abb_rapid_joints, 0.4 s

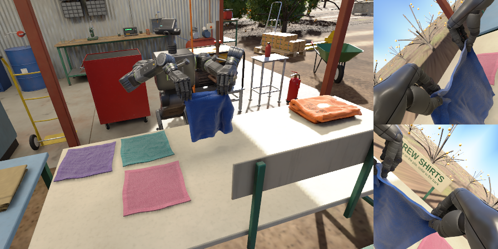R joints 95 22 -61 73 50 -66 33, 704 -81 1122, 36 11 -93, 90 23 38, 0, tips 15 40 124, 22 51 126, 3 48 126, -13 47 122, -28 49 109. L joints 85 10 -24 58 56 -75 -18, 706 79 1123, 28 -26 -92, -68 62 -38, 0, tips 13 -36 124, 22 -51 126, 4 -52 127, -13 -47 122, -28 -49 109. Torso joints 240. Base. Camera 1652 -327 1516, -85 21 -48, 27 96 -6
T_ROB_R: MoveAbsJ [95.3,22.1,-61.1,72.6,50.0,-66.1,32.7], vmax, fine, tool0;
T_ROB_R: g_MoveTo 0.0;
T_ROB_R: Set_thumb [14.8,40.3,124.2];
T_ROB_R: Set_index [21.9,50.7,125.8];
T_ROB_R: Set_middle [2.7,48.0,126.0];
T_ROB_R: Set_ring [-12.6,46.9,122.0];
T_ROB_R: Set_little [-28.0,48.6,109.3];
T_ROB_L: MoveAbsJ [85.1,10.3,-24.2,57.7,55.9,-74.9,-17.8], vmax, fine, tool0;
T_ROB_L: g_MoveTo 0.3;
T_ROB_L: Set_thumb [12.8,-36.3,124.4];
T_ROB_L: Set_index [21.6,-51.1,125.9];
T_ROB_L: Set_middle [3.8,-52.2,126.5];
T_ROB_L: Set_ring [-12.8,-47.2,122.1];
T_ROB_L: Set_little [-27.7,-48.6,108.7];
Set_torso [240.4];
Set_base [0.0,0.0,0.0];

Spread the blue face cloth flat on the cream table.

T_ROB_R: MoveAbsJ [95.5,22.1,-61.3,72.1,49.7,-66.3,32.1], vmax, fine, tool0;
T_ROB_R: Set_thumb [21.3,82.3,98.3];
T_ROB_R: Set_index [17.7,24.7,111.7];
T_ROB_R: Set_middle [5.3,34.6,117.3];
T_ROB_R: Set_ring [-12.6,46.8,122.0];
T_ROB_R: Set_little [-27.9,48.5,109.3];
T_ROB_L: MoveAbsJ [85.2,10.5,-24.1,57.4,55.8,-75.1,-18.3], vmax, fine, tool0;
T_ROB_L: g_MoveTo 0.0;
T_ROB_L: Set_thumb [21.3,-80.6,98.2];
T_ROB_L: Set_index [18.2,-24.4,112.0];
T_ROB_L: Set_middle [4.7,-36.9,118.3];
T_ROB_L: Set_ring [-12.8,-47.7,122.0];
T_ROB_L: Set_little [-27.6,-48.4,108.7];
Set_base [0.0,-0.2,0.0];
